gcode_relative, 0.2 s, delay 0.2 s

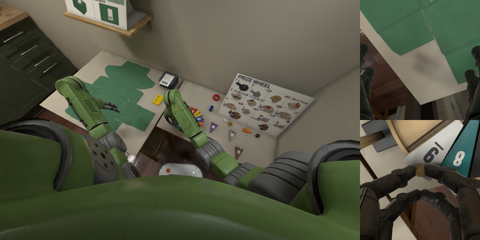R 431 88 67, -1 8 -100, -64 -77 -5, 7, tips 18 -10 146, 18 12 146, -18 6 144, -18 -5 144. L 399 486 146, 0 0 -100, 64 -77 0, 126, tips 18 74 147, 18 -74 147, -18 -74 147, -18 74 147. Base. Camera 94 7 794, 43 3 -90, 8 -100 0

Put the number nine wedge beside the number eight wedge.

T1 G91 G1 X0.6 Y-5.4 Z-2.4 A-0.5 B-0.5 C-0.1 S0.0
